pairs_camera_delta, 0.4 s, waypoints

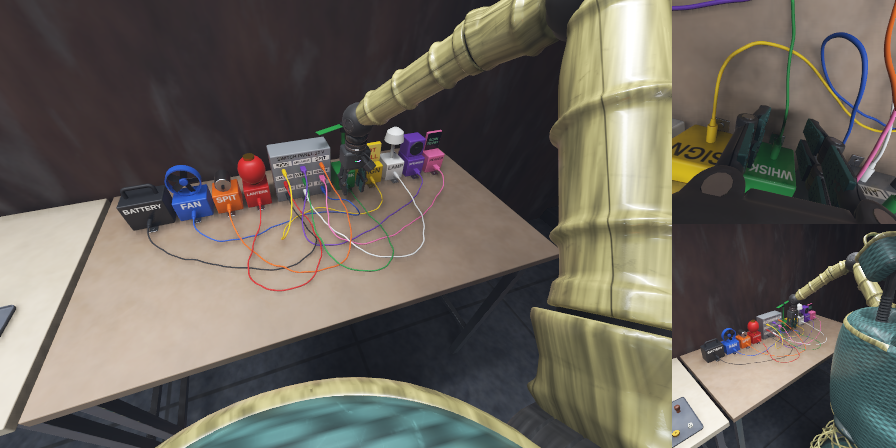R 53 -130 892, -3 64 77, -95 22 -22, 46. Base. Head -13 44. Camera 590, 0 -71 -70

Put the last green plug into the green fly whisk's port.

position x=+14 y=+15 z=-88 rotation rx=-2.0 ry=+0.5 rz=-0.5 | base forward=+0 left=+0 turn_left=+0.0
